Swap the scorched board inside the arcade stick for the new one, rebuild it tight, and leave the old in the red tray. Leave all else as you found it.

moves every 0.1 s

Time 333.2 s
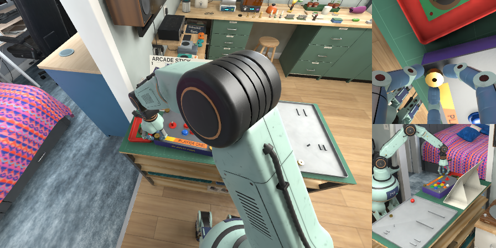C556 R464648333501600500578499563033t500475646i521512647m479512646e511534283

R500500500500441501500i501501500
R500500500500440501500
R500500500500441500500
R500500500500441500500
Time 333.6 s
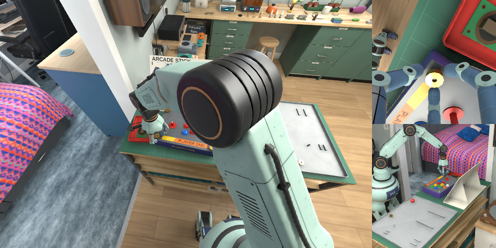C556 R464648333500600500501500600034t500475646i522513647m478513646e512534283

R500500500500440500500
R500500500500440500500
R500500500500440500500
R500500500500440500500
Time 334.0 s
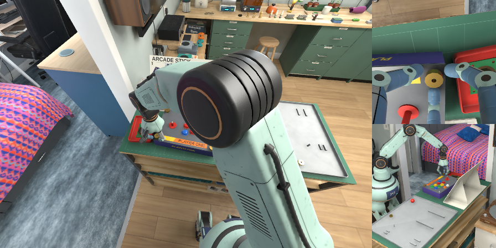C556 R464648333500600500422500562034t500475646i522513647m478513646e512534283

R500500500500441500500
R500500500500440500500
R500500500500440500500
R500500500501441500500
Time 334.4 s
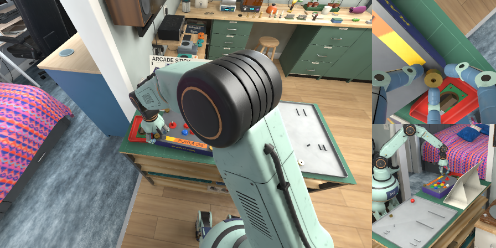C556 R464648333500600500402500478034t500475646i522513647m478513646e512534283

R500500500501440500500
R500500500500440500500
R500500500500440500500
R500500500500441500500
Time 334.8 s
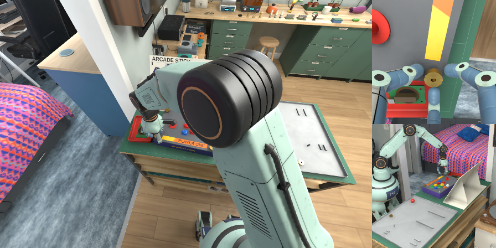C556 R464648333500600500456500410034t500475646i522513647m478513646e512534283

R500500500500440500500t500504500i496498500m503498500
R500500500500440500500
R500500500500445500500t500504500i496497500
R500500500500466500500t500504500i496497500m503498500
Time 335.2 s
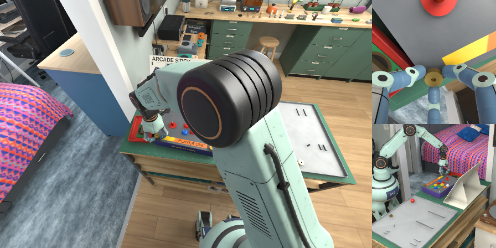C556 R464648333500600500540500409027t500479646i518511647m481511646e512534283

R500500500500487500500t500504500i496498500m503498500
Rm503498500
Ri497498499m501499500
R500500500500504500500t500505497i492495496m506497497
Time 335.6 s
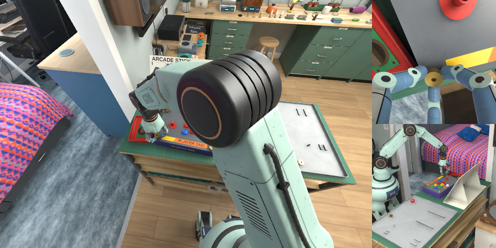C556 R464648333500600500551500414023t500481647i516510647m483510646e511534283

R500500500500525500500t500507497i490494495m508496496
R500500500500548500500t500506497i492495496m506496497
R500499500500557500500t500507497i491494495m507495496
R500499500500560500500t500508496i489493494m508494496
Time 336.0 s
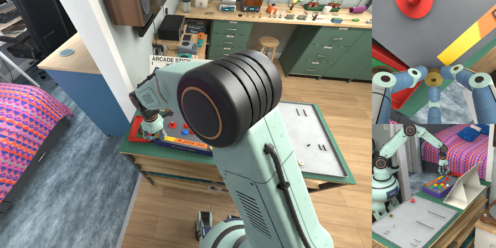C556 R464648333500600500495500400020t500481646i516509646m484509646e512534283

R500500500500560500500t500510496i487492493m510493495
R500499500500559500500t500511495i486492492m511492494
R500499500500559500500t500512494i485491491m513491493
R500500500500560500500
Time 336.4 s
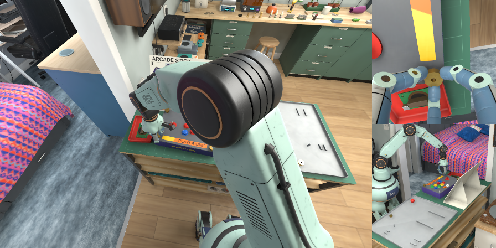C556 R464649333500600500419500442019t500482646i515509646m485509645e512534283

R501499500500560500500
R501499500500560500500
R500499500499560500500
R500499500499560500500
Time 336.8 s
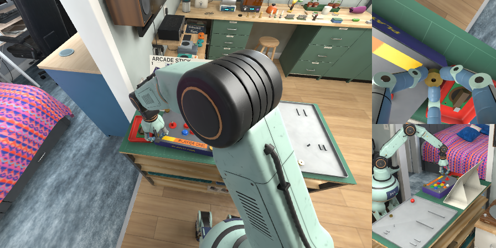C556 R464649333500600500404500527019t500482646i515509646m485509645e512534283

R501499500500560500500
R500499499500560500500
R500499499500559500500
R500499499500560500500
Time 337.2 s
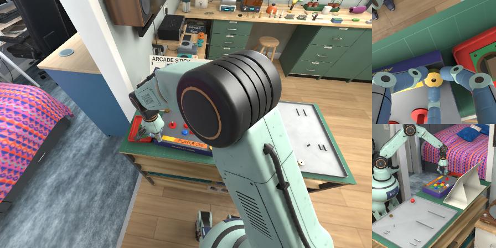C556 R464649333500600500461500592019t500482646i515509646m485509646e511534283

R500499499500561500500i486489492m512491493
R500499499500560500500
R500499499500559500500
R500499499500560500500
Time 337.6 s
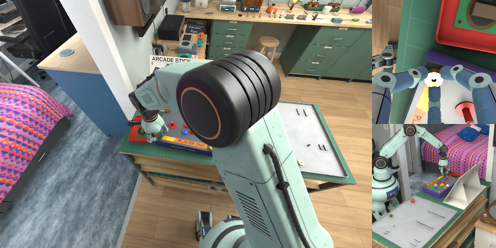C556 R464649333501600500548499588019t500482646i515509646m485510646e511534283

R500499499500560500500
R500499499500560500500t500509497i489492494m509492495
R500499500500560500500t500503499i496497498m503497499
R499499500500552500500t500499500i501501500m499501500
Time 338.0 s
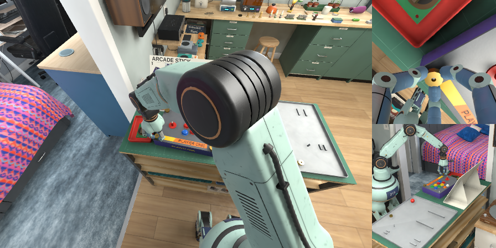C556 R464649333501600500599499517020t500481646i516509646m485509646e511534283

R499500500500510500500t500497499i503502500m497502500
R500500500500465500500t500495500i504503500m496502500
R500500500500444500500t500496500
R500500500500441501500t500498500i503502500
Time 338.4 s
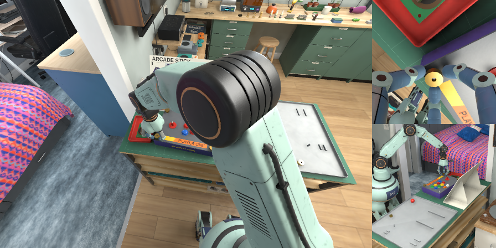C556 R464649333501600500590499543029t500477646i519511647m481512646e511535283

R500500500500440501500t500499500i502501500m498501500
R500500500500440500500t500499500i502501500
R500500500500441500500t500498501m498500501
R500500500500440500500
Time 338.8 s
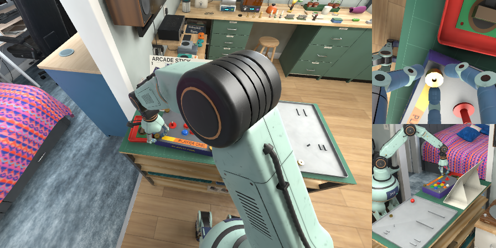C556 R464649333500600500523500597033t500476646i522513647m479513646e511534283

R500500500500440500500
R500500500500440500500
R500500500500440500500
R500500500500440500500
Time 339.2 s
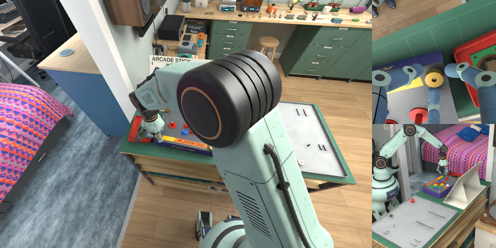C556 R464649333500600500438500578035t500475647i522513647m478512647e512534283

R500500500500440500500
R500500500500441500500
R500500500500440500500
R500500500500440500500
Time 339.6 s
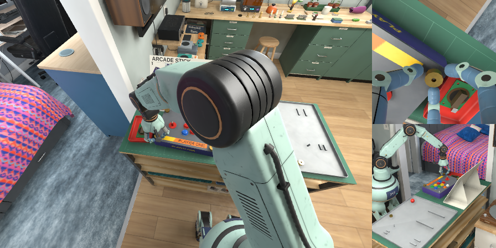C556 R464649333500600500400500501035t500475647i522513647m478512647e512534283

R500500500500440500500
R500500500500440500500
R500500500500440500500
R500500500500440500500
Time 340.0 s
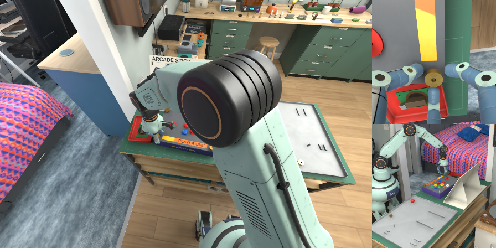C556 R464649333500600500438500422035t500475647i522513647m478512647e512534283

R500500500500441500500
R500500500501440500500t500506500i496497500m505497500
R500500500501440500500
R500500500500445500500t500506500i496497500m505497500
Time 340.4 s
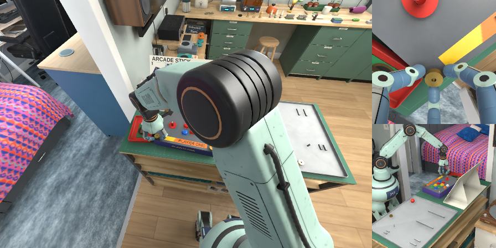C556 R464649333500600500522500402027t500479647i520511647m481511647e512534283

R500500500500466500500t500504500i495497500m504498500
R500500500500488500500t500503498i497498498m504498498
Rt500507496i492496496m509495495
Rt500509495i490495494m512494493
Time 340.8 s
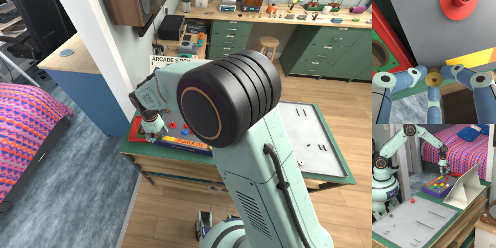C556 R464649333501600500551500414021t500481646i516509646m484509647e511534283

R500499500500504500500
R501499500500525500500
R501499500500547500500
R501499499500558500500t500509496m511493494
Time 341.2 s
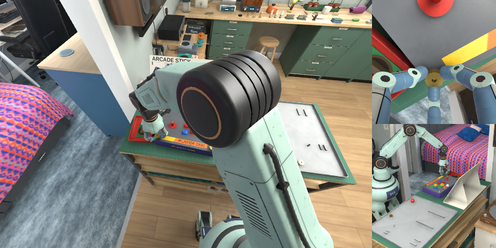C556 R464649333500600500517500401020t500482646i516508645m485509646e512534283

R500499499500560500500t500510495i489495494m512492493
R500499499500560500500t500511495i487494493m514491492
R501499499500559500500t500512495i486493493m515491492
R500499499500560500500
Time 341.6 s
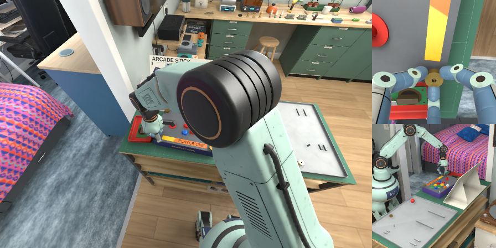C556 R464649333500600501434501425020t500482646i516508645m485508646e512534283

R500499499500560500500
R500499499500560500500
R500499499500560500500
R500499500500560501500
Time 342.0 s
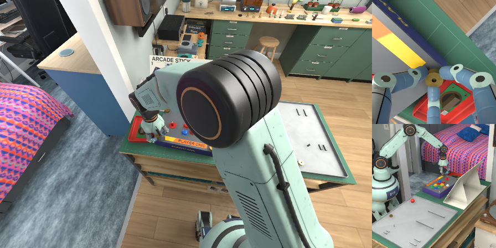C556 R464649333501600501400501505020t500482646i516508645m485508646e511534283

R500499500500560501500
R500499499499560500500
R500499499499560500500
R500499500500560500500
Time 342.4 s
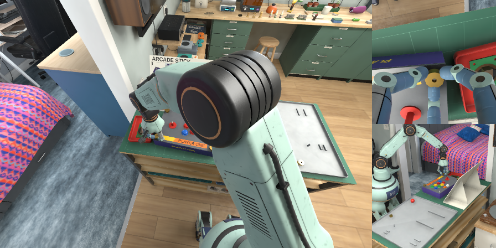C556 R464649333501600500441500581019t500482646i516508645m485509646e512534283

R500499500500560500500
R500499500500560500500
R500499500500560500500
R500499500500560500500
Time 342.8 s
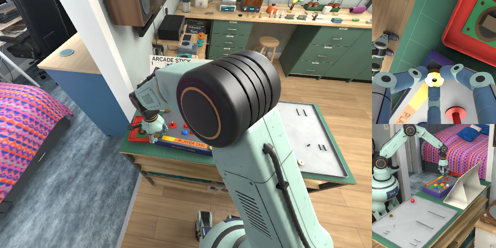C556 R464649333501600500528500596019t500482646i516508646m485509646e511535283

R500499500500559500500
R500499500500560500500
R500499500501560500500t500509496i489495495m511492494
R500499500501560500500t500503498i496498498m504497498
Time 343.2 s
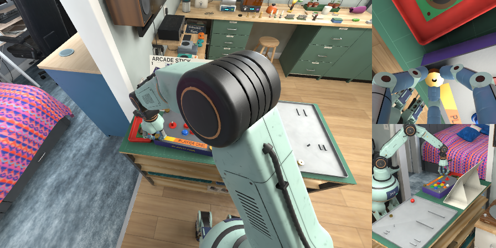C556 R464649333500600500592500539020t500482646i516508646m485509646e512534283

R500499500500551500500t500499500i501501500m499501500
R500499500500511500500t500497500i503502500m497502500
R500500500500466500500t500495500i504503500m496502500
R500500500500444500500t500494500i505503500m494503500
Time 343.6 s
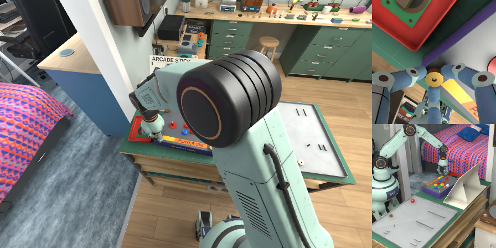C556 R464649333500600500597500522026t500479646i519510646m482510646e511534283

R501500500500440500500t500496500i503502500
R500500500500441500500m497501500
R500500500500441500500i500501501
R500500500500441500500
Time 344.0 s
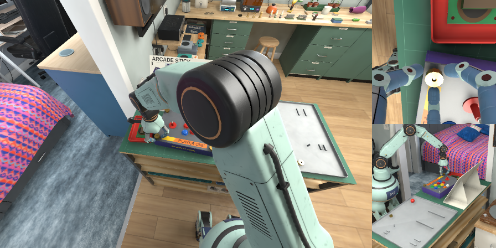C556 R464649333500600500544500590035t500475646i522512646m478512647e511534283

R500500500500440500500
R500500500500440500500
R500500500500440500500
R500500500500440500500
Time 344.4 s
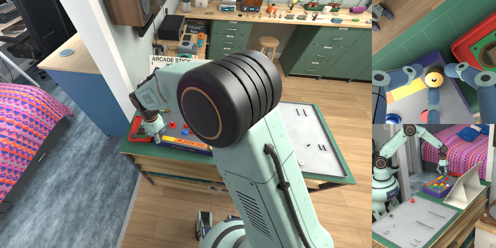C556 R464649333500600500457500590035t500475646i522513647m478512647e512534283

R500500500500440500500
R500500500500440500500
R500500500500440500500
R500500500500440500500
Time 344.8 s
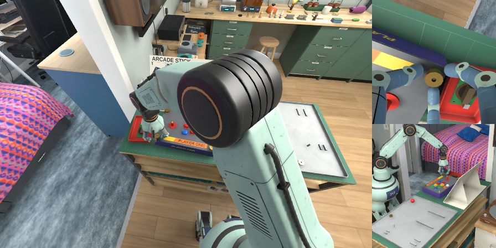C556 R464649333500600500403500523035t500475646i522513647m478512647e512534283

R500500500500440500500
R500500500501441500500
R500500500501440500500
R500500500500440500500
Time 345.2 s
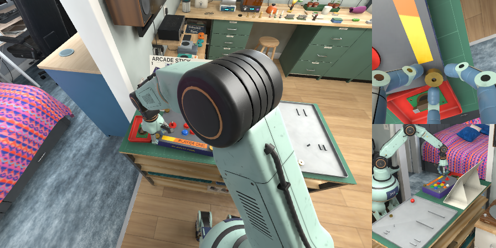C556 R464649333500600500421500438035t500475646i522513647m478512647e512534283

R500500500500440500500
R500500500500441500500
R500500500500440500500t500504500i495497500m504498500
R500500500501440500500
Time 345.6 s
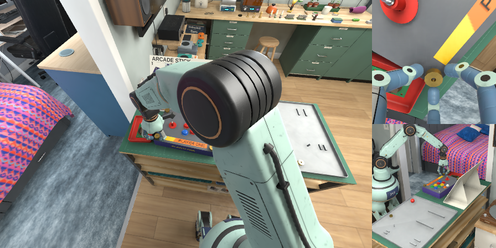C556 R464649333500600500500500400033t500475646i521512647m478512647e512534283

R500500500501445500500t500504500i495497500m504498500
R500500500500466500500t500504500i496498499m505498500
R500500500500488500500t500504500i497498500m504498500
R500500500500498500500t500501500i497498499m502499499
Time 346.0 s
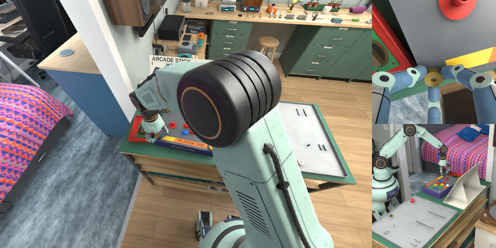C556 R464649333500600500550500414023t500480646i516510647m483510647e512534283

Rt500503498i493495496m506497497
R500500500500504500500t500507496i488493493m510495494
R500500500500525500500t500508496i488492493m510494494
R499499500500547500500i489493494m509494495
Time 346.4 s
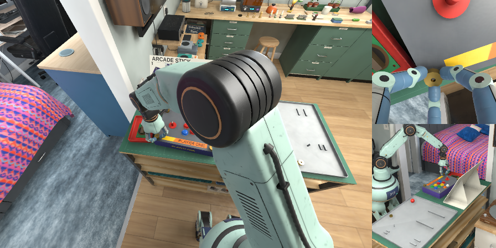C556 R464649333500600500536500407020t500481646i515509646m485509645e512534283

R500499500500557500500
R500499500500560500500t500509496i487493493m510493494
R500499501500560500500t500510495i485492492m511492493
R500499500500560500500t500511495i485491491m512491493
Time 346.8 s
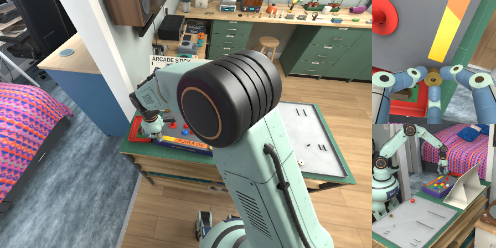C556 R464649333500600500452500412019t500481645i515509646m486509645e512534283

R501499500500560500500
R501499500500560500500
R501499500500560500500
R501499500500560500500
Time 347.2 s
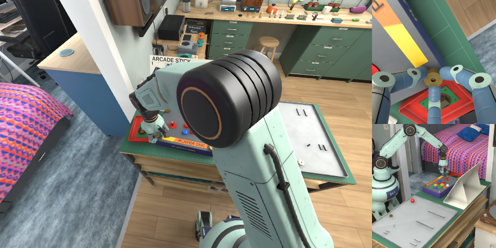C556 R464649333500600501401500483019t500482645i515509646m485509645e512534283

R501499500499560500500
R501499500499560500500
R501499500500559500500
R501499499500560500500
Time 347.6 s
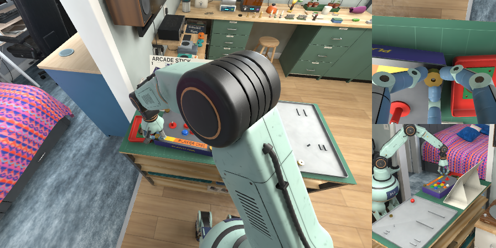C556 R464649333500600500425500566019t500482645i515509646m486509645e512535283

R501499499500560500500m511490493
R501499499500560500500
R501499499500560500500
R501499499500560500500
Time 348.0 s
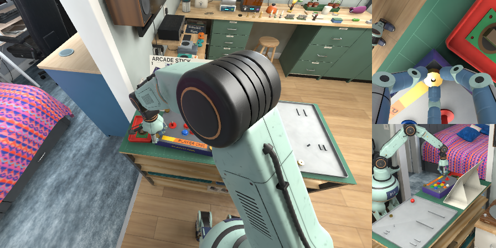C556 R464649333500600501505499600019t500482645i515509646m485509645e511534283

R500499499500559500500
R500499499500560500500
R500499499500560500500
R500499499500561500500t500508497i489493494m508492495
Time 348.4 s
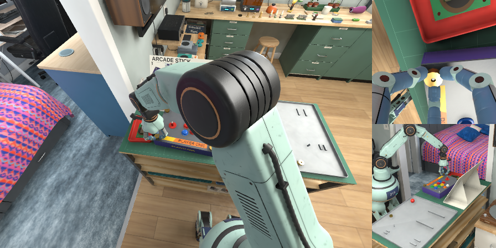C556 R464649333501600500581499558019t500482645i515509646m485509645e511535283

R500499499500560500500t500503499i496498498m503497498
R500499499500552500500t500499500i501501500m499501500
R499499499500510500500t500497500i502502500m497502500
R499499499500465500500t500496500i503502500m496502500
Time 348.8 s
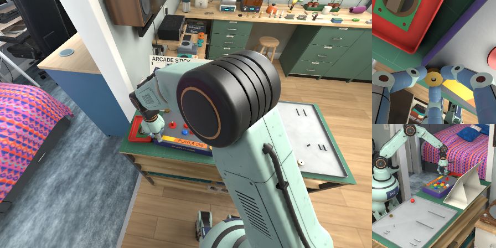C556 R464649333501600500600499503023t500480646i517510646m484511646e511535283

R500500500500444500500m497501500
R500500500500441500500t500499500
R500500500500441500500i503501500m498501500
R500500500500440500500t500499500
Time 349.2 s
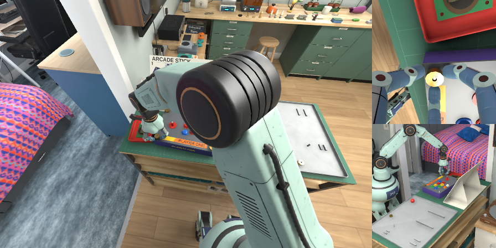C556 R464649333501600500563499577029t500477646i519512646m481512646e511534283

R500500500500439500500t500498501m498501501
R500500500500440500500t500503501i497498500m502498501
R500500500500441500500
R501500500500444500500t500505500m503497500
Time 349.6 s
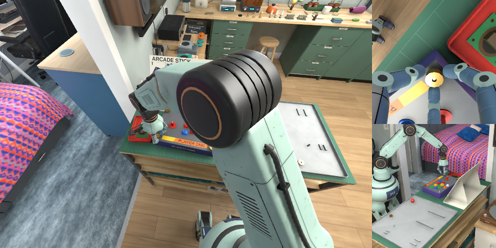C556 R464649333500600501478499598027t500479647i519511646m481511647e511534283

R501500500500465500500t500504500i496498500m504497500
R500500500t500502499i499499499m502499499
Rt500506498i493496497m507496497
Rt500510495i488493494m512494493
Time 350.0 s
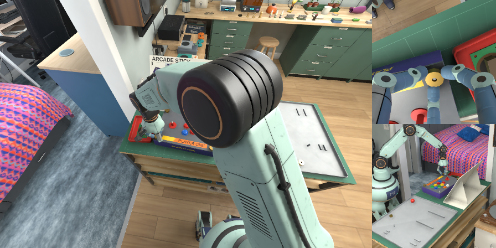C556 R464649333500600501449499586022t500482646i517510646m483509646e512534283

R500500500500503500500t500513494i484491492m517491491
R500500500500519500500t500520489i476486484m525486484
R500501500499536500500t500523487i473484480m528485480
R499501500499539500500i472484480
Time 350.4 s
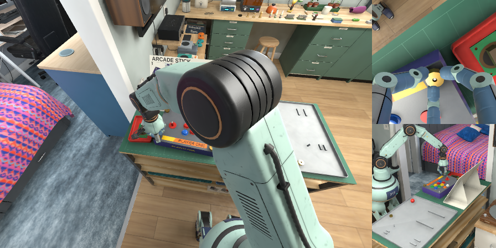C556 R464649333500600500474500597018t500484646i516509645m485508645e511534283

R499500500500536500500t500523486i471483478m528485479
R499500500500529500500t500524485i469483477m529484478
R499500500500524500500t500525484i468483476m530483477
R499500501500522500500t500525485
